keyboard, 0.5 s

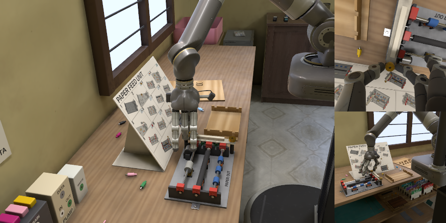R 34 609 999, -1 100 -3, -10 -3 -99, 26, tips 0 -26 175, 30 98 175, 0 23 177, -30 97 176. Base. Camera 686, -3 46 89, 100 6 0

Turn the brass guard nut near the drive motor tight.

> d3 r39 s11 z3 thumb 0 -1 1 index 0 20 -12 middle 0 1 1 ring 0 21 -13
